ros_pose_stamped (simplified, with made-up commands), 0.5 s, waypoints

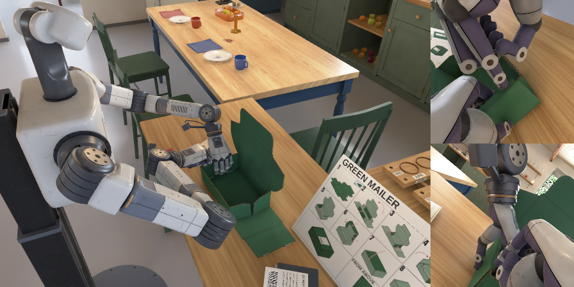R 443 80 871, 50 13 -85, 83 21 52, 0, tips 21 44 80, 17 51 126, 6 44 75, -10 40 66, -22 39 60. L 493 91 809, 1 -1 -100, 7 100 -1, 3, tips 16 -40 122, 20 -59 126, 5 -57 126, -12 -56 120, -27 -58 108. Base. Camera 123 -854 1700, 29 74 -60, 93 -38 -2
right_pose: {position: {x: 0.4427, y: 0.0795, z: 0.8706}, orientation: {x: 0.592, y: 0.760, z: 0.215, w: 0.163}}
right_gripper: {position: 0.0000}
right_thumb: {thumb_x: 0.0213, thumb_y: 0.0444, thumb_z: 0.0804}
right_index: {index_x: 0.0166, index_y: 0.0512, index_z: 0.1256}
right_middle: {middle_x: 0.0061, middle_y: 0.0437, middle_z: 0.0746}
right_ring: {ring_x: -0.0101, ring_y: 0.0404, ring_z: 0.0664}
right_little: {little_x: -0.0225, little_y: 0.0386, little_z: 0.0597}
left_pose: {position: {x: 0.4931, y: 0.0914, z: 0.8091}, orientation: {x: 0.036, y: 0.999, z: -0.004, w: 0.005}}
left_gripper: {position: 0.0026}
left_thumb: {thumb_x: 0.0161, thumb_y: -0.0402, thumb_z: 0.1222}
left_index: {index_x: 0.0202, index_y: -0.0585, index_z: 0.1258}
left_middle: {middle_x: 0.0047, middle_y: -0.0570, middle_z: 0.1257}
left_ring: {ring_x: -0.0120, ring_y: -0.0559, ring_z: 0.1202}
left_little: {little_x: -0.0273, little_y: -0.0580, little_z: 0.1085}
base: {forward: 0.0000, left: 0.0000, turn_left: 0.000}

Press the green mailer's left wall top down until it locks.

right_pose: {position: {x: 0.4464, y: 0.0787, z: 0.8540}, orientation: {x: 0.588, y: 0.767, z: 0.204, w: 0.158}}
right_thumb: {thumb_x: 0.0210, thumb_y: 0.0443, thumb_z: 0.0806}
right_index: {index_x: 0.0177, index_y: 0.0438, index_z: 0.1229}
right_middle: {middle_x: 0.0061, middle_y: 0.0434, middle_z: 0.0748}
right_ring: {ring_x: -0.0099, ring_y: 0.0400, ring_z: 0.0678}
right_little: {little_x: -0.0224, little_y: 0.0387, little_z: 0.0596}
left_pose: {position: {x: 0.4933, y: 0.0914, z: 0.8044}, orientation: {x: 0.037, y: 0.999, z: -0.001, w: 0.001}}
left_gripper: {position: 0.0000}
left_thumb: {thumb_x: 0.0159, thumb_y: -0.0723, thumb_z: 0.1042}
left_index: {index_x: 0.0198, index_y: -0.0328, index_z: 0.1134}
left_middle: {middle_x: 0.0042, middle_y: -0.0463, middle_z: 0.1201}
left_ring: {ring_x: -0.0121, ring_y: -0.0524, ring_z: 0.1191}
left_little: {little_x: -0.0274, little_y: -0.0589, little_z: 0.1089}
base: {forward: 0.0000, left: -0.0002, turn_left: 0.000}
